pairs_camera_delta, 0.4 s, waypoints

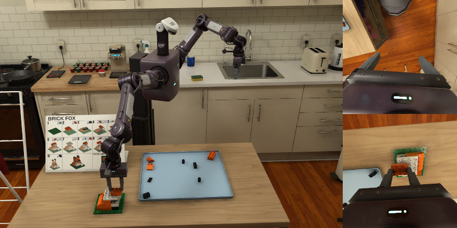R -244 327 1351, 2 90 44, -100 3 -3, 40. L 412 -250 1928, 1 90 45, 30 -43 85, 110. Base. Camera 993, -2 -90 -44

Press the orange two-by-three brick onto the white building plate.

R: position x=+1 y=+10 z=+6 rotation rx=+0.2 ry=-0.2 rz=-0.1 grip=-10 | L: position x=+0 y=+0 z=+0 | base forward=-1 left=+0 turn_left=+0.0
